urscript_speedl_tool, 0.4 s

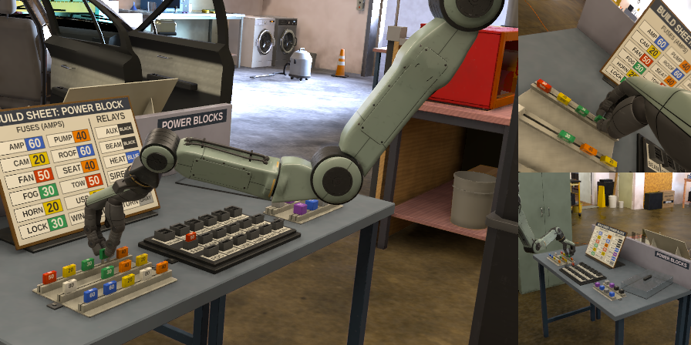R -277 566 1447, 0 100 0, -81 0 58, 3, tips 19 45 148, 31 67 150, 9 67 149, -13 49 76. Base. Camera 613, 2 25 97, 100 -8 0

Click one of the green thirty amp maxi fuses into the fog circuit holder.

speedl(in_tool([-0.109, -0.071, -0.110, 0.00, 0.00, 0.00]), a=5)
rq_move(255)
set_thumb([0.000, 0.000, 0.000])
set_index([-0.001, -0.003, 0.002])
set_middle([0.000, 0.000, 0.000])
set_ring([0.000, 0.003, -0.012])
set_base([0.000, 0.000, 0.000])
